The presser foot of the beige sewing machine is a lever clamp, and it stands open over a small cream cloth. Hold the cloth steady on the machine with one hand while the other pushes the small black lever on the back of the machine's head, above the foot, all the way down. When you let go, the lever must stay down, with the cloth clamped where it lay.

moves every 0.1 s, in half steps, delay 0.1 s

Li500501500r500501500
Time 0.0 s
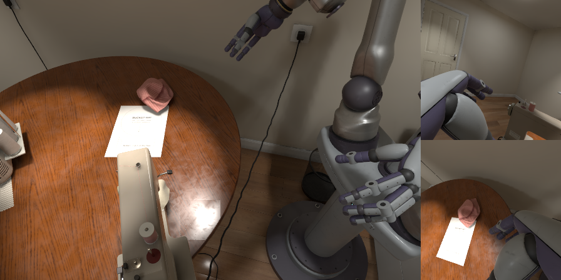C552 R514605417434560455495556583106t516488636i528615637m506616638r482616634 L557604308416554509530530591106t517512636i528385637m506384638r482384634

R499500497500496500500 L497504501t500494501i499506501m500506500r501506500
R500502494500490500500 L492510505498502499500t500489501i499511501m500512500r501512500
R499506485500482500500 L481520510492506497500t500488501i499513500m500512500r501512500
R499510474500470500500 L471532515488508498500t500492500i499507500m500505500r500505500
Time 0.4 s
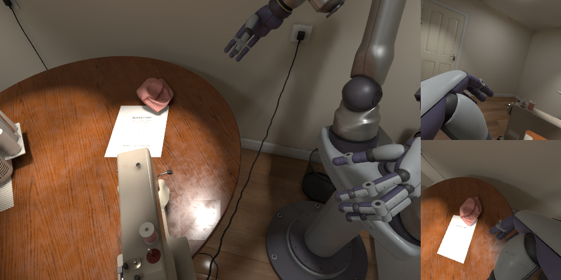C552 R514606416436560452491556582106t516488636i528615637m506616638r482616634 L556605309417555510531531590094t517504637i528394638m505393638r483393634

R498512471501464503500 L464540517488510498500t500491501i500504501m500502500r500505500
R498512471501462504500 L463540519488510498500t500499500i500502500m500503500r500503500
R496514471502462505500 L463540519488510498500t500497500m500501500r500504500
R496516471502464505500 L461540520488510498500t500486500i499508500m500505500
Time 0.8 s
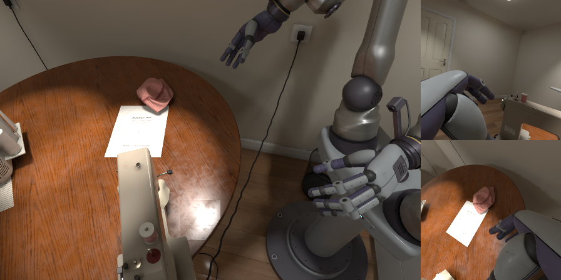C552 R514608408450559437468555577106t516488636i528615637m505616638r482616634 L549614313419557510538539584081t517496637i527401639m506398638r484399634

R496516471504466506500 L462540516488510498500t500501500i500500499m500503500
R495516473504466508500 L462540516486510497500t500495500i500504500m500504500
R493516472505466510500 L462540516488510498500t500507499i500497500m500501500
R492518474507466511500 L462540516489510496500i500498500
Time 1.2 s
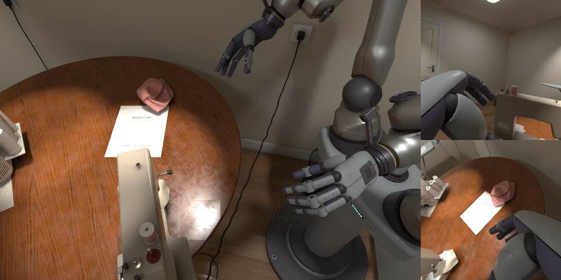C552 R513612401465559427446550567106t516488636i528615637m506616638r482616634 L540623317421560511545546577071t517491638i527404638m505402638r484400634

R491518471507468511500 L462538516489510496500m500499500
R491520473506470513500 L460538515488510498500
R491522473505470515500 L461540514488510498500t500501500
R489522473507470515500 L463540514488510498500
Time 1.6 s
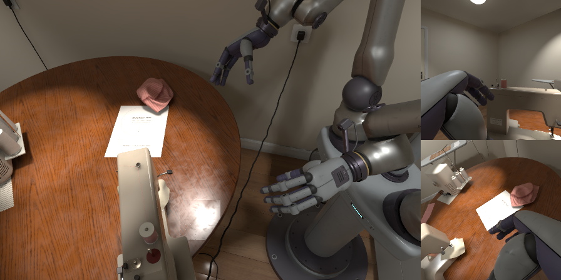C552 R512616395477560423426541554106t516488636i528615637m506616638r482616634 L532631320423563512552551569078t517496637i527402638m505401638r484400634

R487522472507472515500 L460538515486510497500
R489522473507472515500 L461536514486510497500
R487524472508474518500 L459538513488510498500
R485524471510474519500 L459538513488510498500
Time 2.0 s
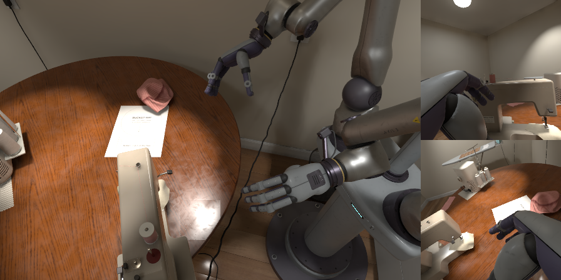C552 R510621389487562423412529538106t516488636i528615637m506616638r482616634 L523640323425566511558556559078t517496637i527402638m506401638r484400634

R485524471510474519500 L460536511488510498500
R482526472510476520500 L460536511488510498500
R482528472509476522500 L458538510488510498500
R482526472509478522500 L458538510488512498500
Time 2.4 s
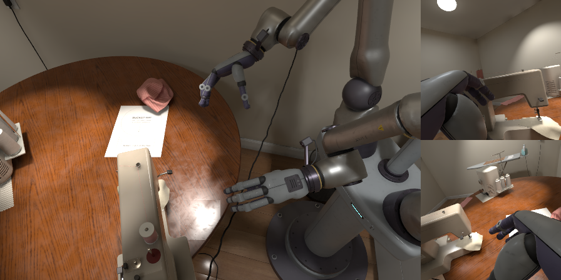C552 R506627382492567426403512522106t516488636i528615637m506616638r482616634 L514648326428568511563560549078t517496637i527402638m506401638r484400634

R481526470511480523500 L458538510488512498500
R479528469513482524500 L458536510488510498500
R479528471515482524500 L459534508488510498500
R479528471515484524500 L457536508488510498500
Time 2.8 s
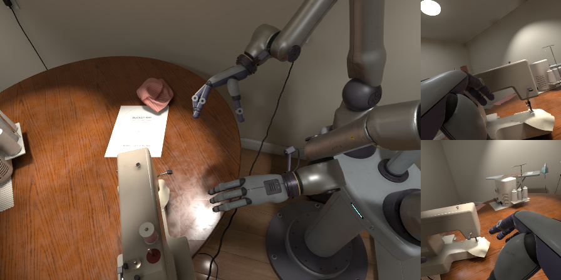C552 R502633376490571431400493507106t516488636i528615637m506616638r482616634 L505657328430570510568562538078t517496637i527402638m505401638r484400634

R477528470515484524500 L457536506488510498500
R475528470516484527500 L457534506486510497500
R477528470518486528500 L456534505488510498500
R476530468518488528500 L454534505488510498500
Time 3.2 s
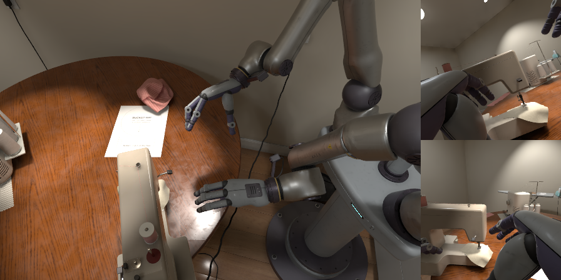C552 R496639370484577438404474493106t516488636i528615637m506616638r482616634 L495664329432573509572564526078t517496637i527402638m505401638r484401634

R475530470518490528500 L454534503488510498500
R472530471520490528500 L454534503488510498500
R472528471522490527500 L455532501488510498500
R472530471522492527500 L452532497488510498500
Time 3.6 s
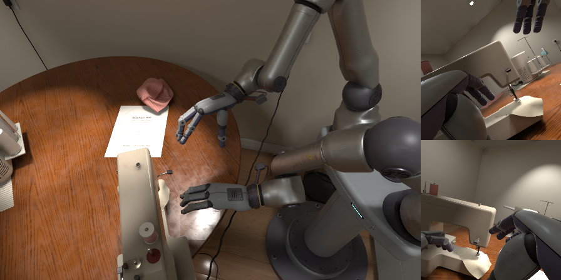C552 R490646363472580447412456480106t516488636i528615637m506616638r482616634 L485672330434575507575564515078t517496637i527402638m506401638r484401634

R472530471521494529500 L453530496488510498500
R469530474523496530500 L451530495488510498500
R472528477524498528500 L453526494488510498500
R475528480522498523500 L458524491488508498500
